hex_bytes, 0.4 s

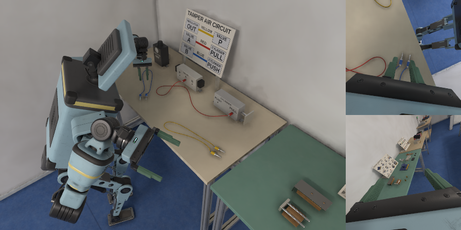R -43 609 435, 88 26 -39, -44 19 -88, 110. L -217 916 1262, 2 90 -44, -100 0 -6, 32. Base. Camera 1065, -3 70 71, 100 4 0

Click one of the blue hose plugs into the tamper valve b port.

800800800800800800000800800800800800800B666C3A18802
